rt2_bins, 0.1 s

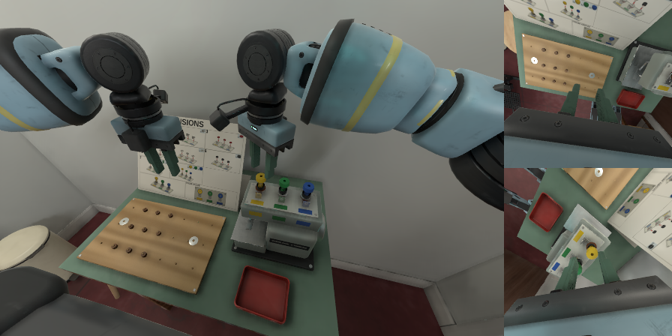R 489 62 252, 0 0 -100, 63 78 0, 38. L 439 275 248, -1 0 -100, 1 -100 0, 31. Base. Head 13 41. Camera 203 19 504, 73 17 -66, 23 -97 0

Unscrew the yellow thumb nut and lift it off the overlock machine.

0 130 129 122 128 128 128 168 128 128 128 128 128 128 184 128 128 128 128 128
